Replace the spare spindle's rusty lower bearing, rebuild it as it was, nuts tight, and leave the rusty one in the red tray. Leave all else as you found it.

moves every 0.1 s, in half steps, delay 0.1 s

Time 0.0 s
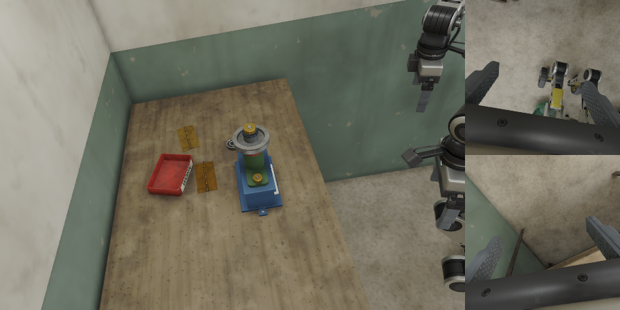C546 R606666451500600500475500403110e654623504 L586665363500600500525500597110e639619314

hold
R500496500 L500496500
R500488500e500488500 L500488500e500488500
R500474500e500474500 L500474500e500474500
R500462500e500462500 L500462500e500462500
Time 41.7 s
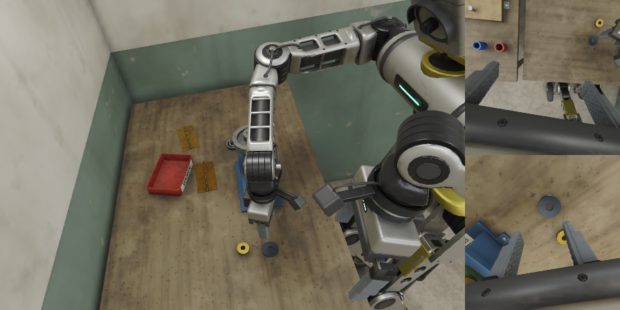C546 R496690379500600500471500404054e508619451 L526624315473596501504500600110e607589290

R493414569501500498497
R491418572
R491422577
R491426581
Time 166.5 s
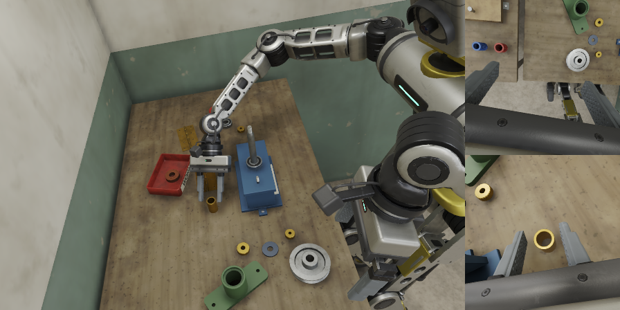C546 R457707407489571430401500515044e512639490 L526624315473596501505500600110e607589290

R500522500
R500510500
R500504500
hold
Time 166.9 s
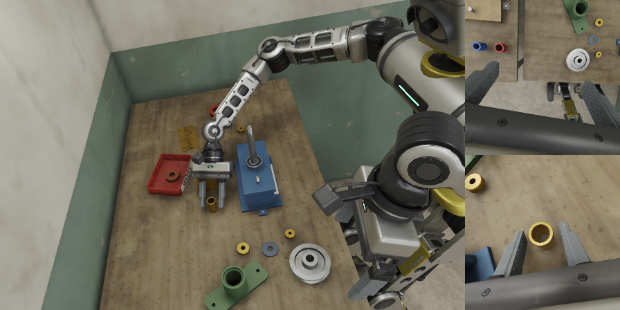C546 R457712407489571430401500515044e513643488 L526624315472596501505500600110e607589290

R500502500500502500460
R500500500500502500460
R499500502500500500464
hold
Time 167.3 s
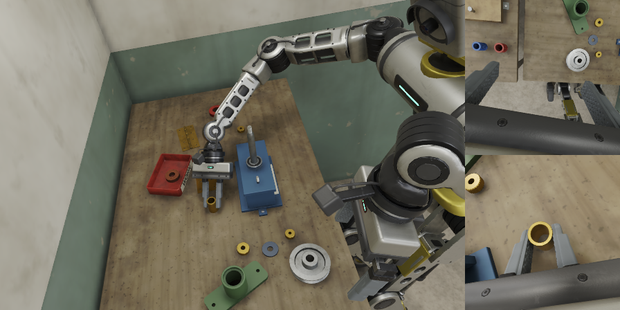C546 R457713407489571430401500516026e513643488 L526624315472596501505500600110e607589290

R500494500
R505470503e495470509
R511440506500498500500e500448522
R519414512502494501500e505442534
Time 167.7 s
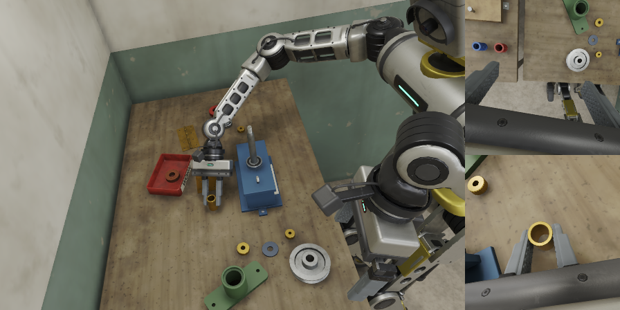C546 R458709407489571430401500516026e513641489 L526624315473596501505500600110e607589290

R529404518502492501500e514440546
R538400522500492500500e520440551
R542400524499490497500e525444547
R542402527499490497500e527450543
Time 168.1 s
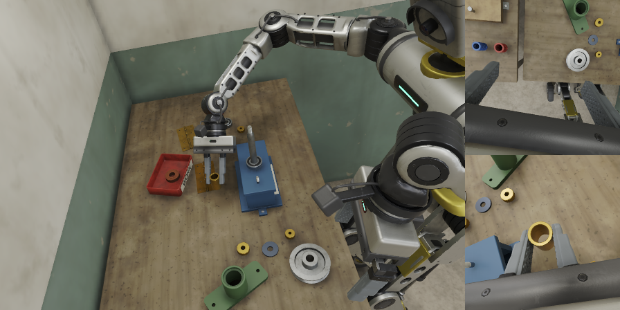C546 R464689411492571430401499511026e515628498 L526623315473596501505500600110e607589290

R546404529500488500500e531454544
R549406528500488500500
R550408529500490500500
R553410532500490500500
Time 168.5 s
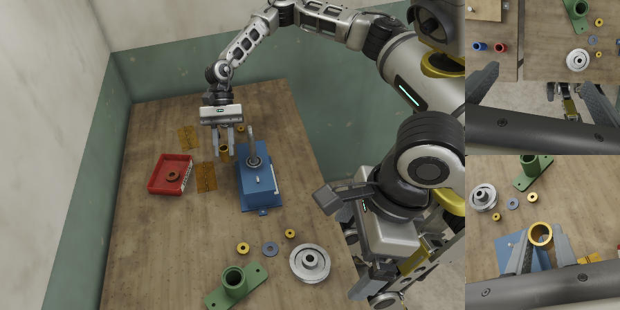C546 R475666418498571430400500502026e524616510 L526624315473596501505500600110e607589290

R555412533498490499500
R557420534498492499500
R555436533500494500500
R542474527
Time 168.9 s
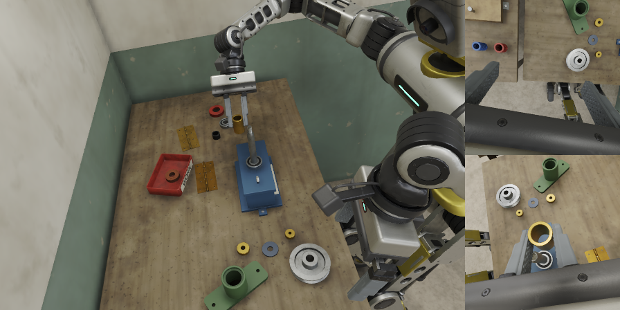C546 R487650426502571430400499497026e533613519 L526624315473596501505500600110e607589290

R527510517
R513518509
hold
R500500500
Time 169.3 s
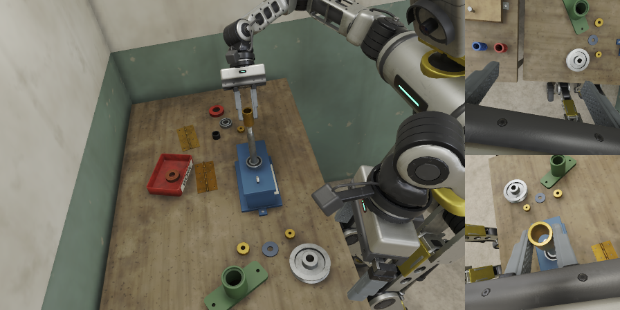C546 R491651428502571430400500496026e537615522 L526624315473596501505500600110e607589290

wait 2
R500500500
R500504500
R500510500
R500522500498500499500
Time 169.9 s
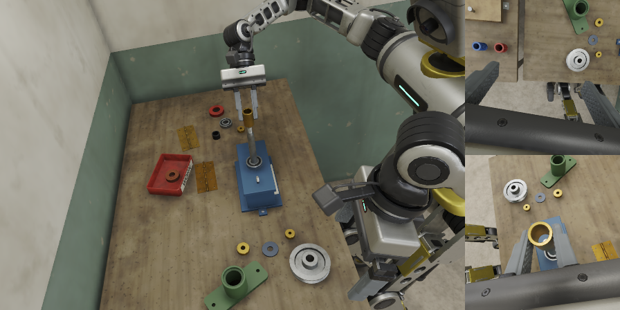C546 R491652428502571430400500496026e536615522 L526624315472596501505500600110e607589290

R500538500e498504499
R499556502
R500570500
R500578500
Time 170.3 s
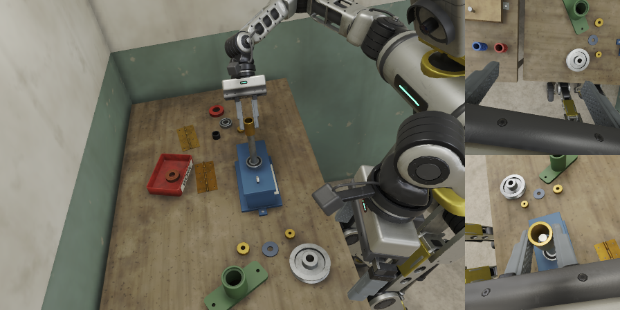C546 R491663428503570429400500496026e536617522 L526624315472596501505500600110e607589290

R500578500
R500576500
R500574500
R499566502
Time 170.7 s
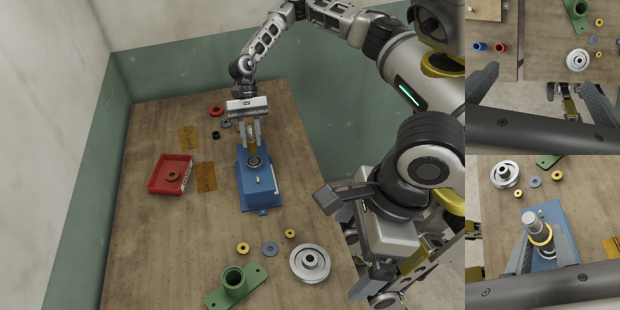C546 R491680428503570429400500496026e534623521 L526624315472596501505500600110e607589290

R499550502
R502530501
R502512501
hold
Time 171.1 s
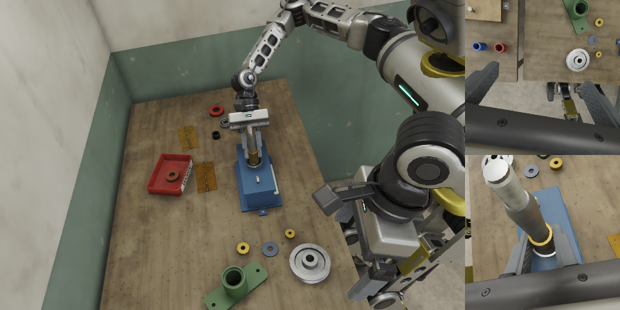C546 R491687428503570429400500496026e533625520 L526624315472596501505500600110e607589290

R500504500
hold
R500504500501500498518
hold
R500502500500500500500
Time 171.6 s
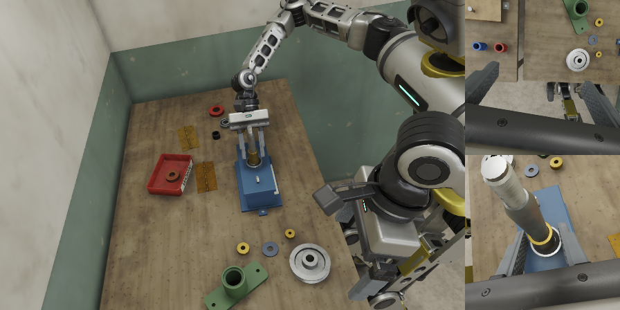C546 R491688428503571429400501496044e533625520 L526624315473596501505500600110e607589290

hold
R500482500e504484502
R500456500
R499430493502504501500
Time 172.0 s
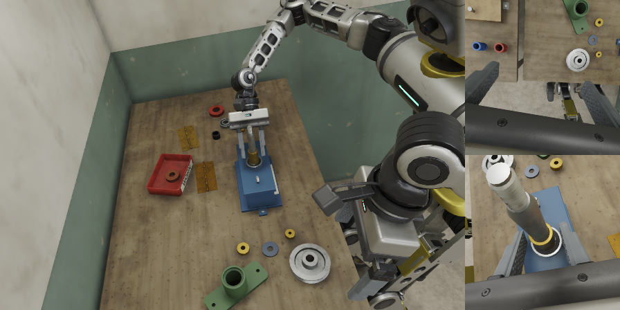C546 R491683428503570429400500496044e533623520 L526624315473596501505500600110e607589290

R500418482505508498500
R501424460508518497505
R500440432509526496500
R501462412511534497504
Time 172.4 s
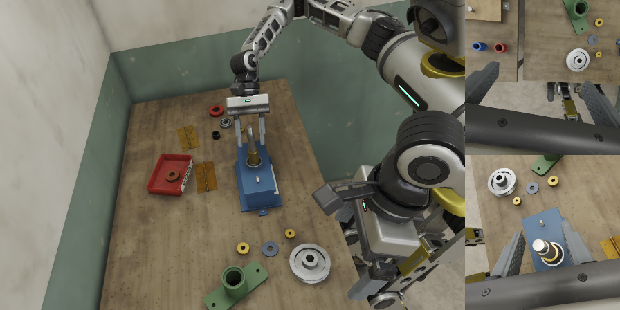C546 R491668420495574433400501508049e531614517 L526623315472596501505500600110e607589290

R499480402511540497500e450414415
R498494404508542497505
R496502412507542499500
R496510417505544498505e467444390
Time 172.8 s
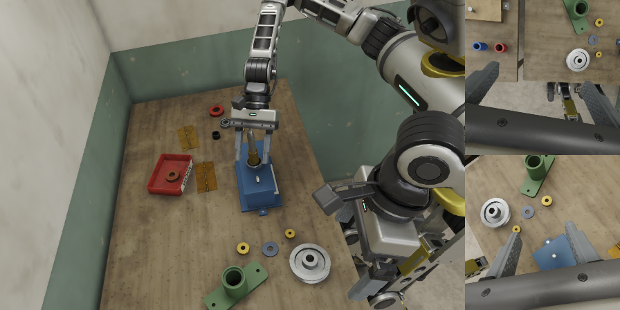C546 R491666400478579443407501536058e521596496 L526624315473596501505500600110e607589290

R494514416504546500500e462486392
R492518412501548503504e460510386
R488522408497550505500e468514377
R487526405495548506505e476520370
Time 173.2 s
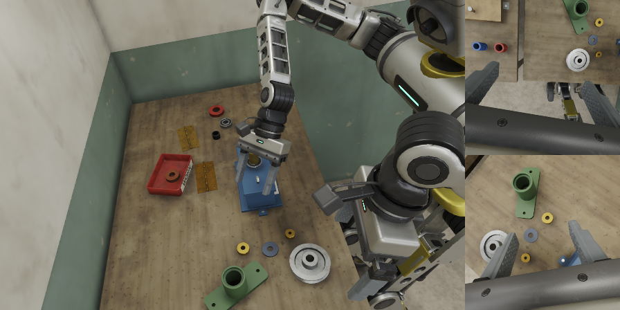C546 R489670381459579455424498565067e514595472 L526624315473596501505500600110e607589290

R486530407494546508500e485532370
R484534410491544509503e494542373
R478542412491540509500e504552380
R471548417491534509500e512558391
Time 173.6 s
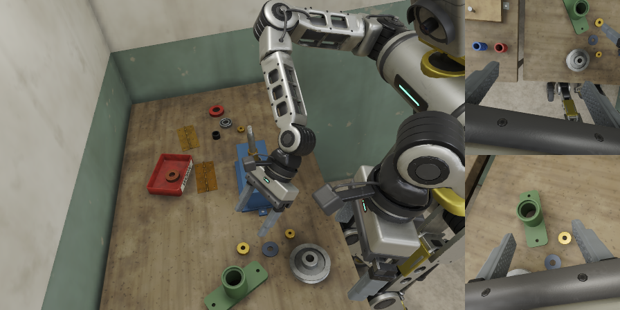C546 R486677361442574466448499585075e513604444 L526624315473596501505500600110e607589290

R461558428494522508500
R453562439495512504500
R448562457e505580460
R450556474e501576480
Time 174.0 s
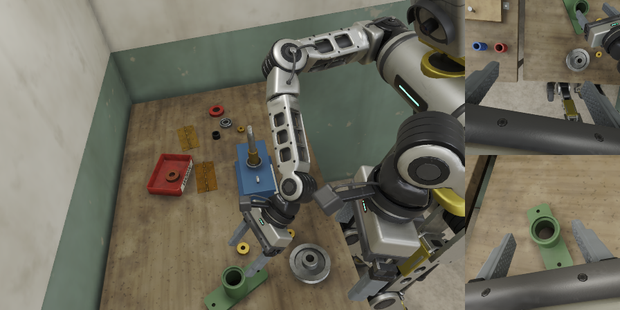C546 R477689348436571470458500591075e515619429 L526624315472596501505500600110e607589290

R466536491
hold
hold
hold
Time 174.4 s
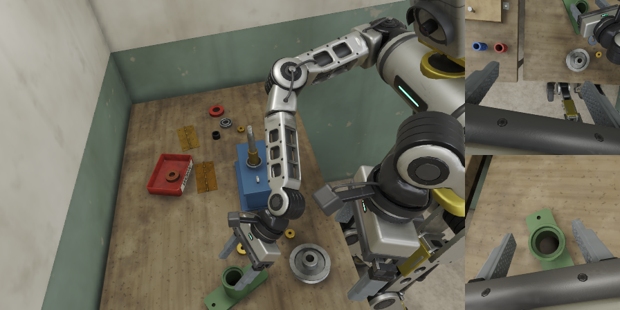C546 R473694346436571470458500591075e516625428 L526623315472596501505500600110e607590290

hold
hold
R498524499
R498548499e503542495
R498558499e504554497
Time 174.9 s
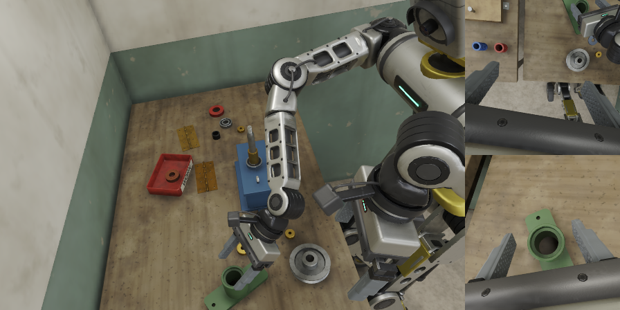C546 R473697346436571470458500591075e516629427 L526623315472596501505500600110e607589290

R497552501e505550496
R500538500
R502524501
R500510500
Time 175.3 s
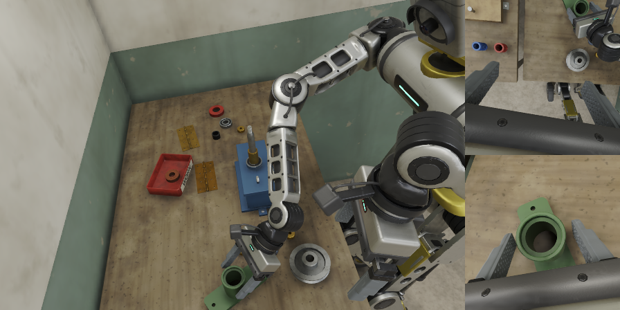C546 R473706346436571470458500591075e517636427 L526624315473596501505500600110e607589290

R500504500500502500500
R500500500
hold
hold
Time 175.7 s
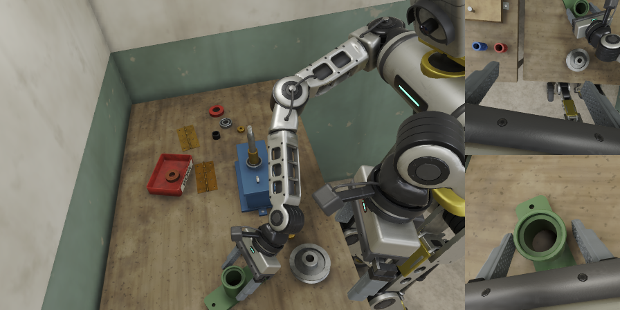C546 R473707346436571471459500591075e517636427 L526624315472596501505500600110e607589290

R499500502500500500460
R500500500500500500460
R500500500500500500460
R499500502500500500490
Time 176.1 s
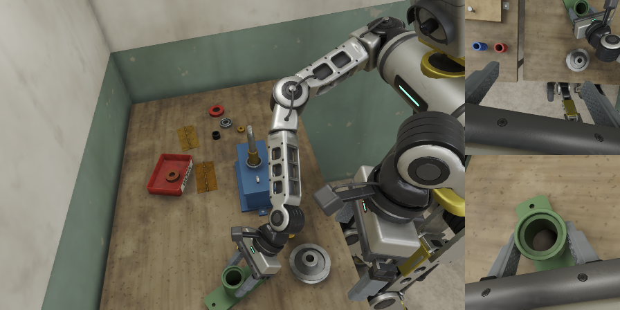C546 R473707346436571471458500591057e517636427 L526624315472596501505500600110e607589290

R499496502500500500490
R502470510501496498490
R502440522501494498500
R505410539501486498500
R513396552504478497500e468408583
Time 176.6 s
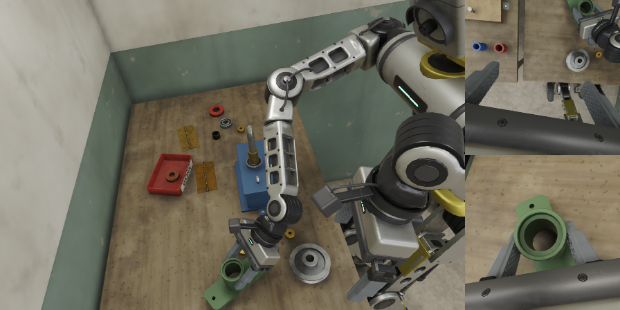C546 R473701350438572470456500590057e515632430 L526624315473596501505500600110e607589290

R514394564505472496500e473410594
R517400567505470496500e484418600
R516408572502468496500e493428607
R516410572501464498500e503436610
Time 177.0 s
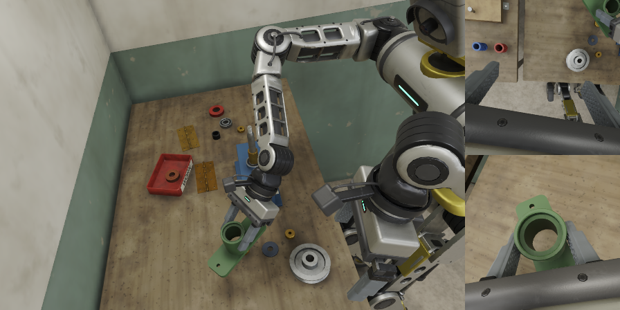C546 R477680366451577460436499577057e509612455 L526624315473596501505500600110e607589290

R516412574501462498500e513444613
R517414575498462499500e522454613
R518414577496460500500e530468615
R519416580495460502500
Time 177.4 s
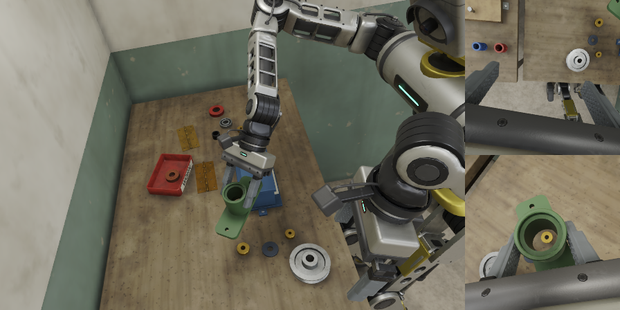C546 R481665382466579449417500556057e512603479 L526624315473596501505500600110e607589290

R518418582494462503500
R518420582492462503500
R519422584491464504500
R520426587488466505500
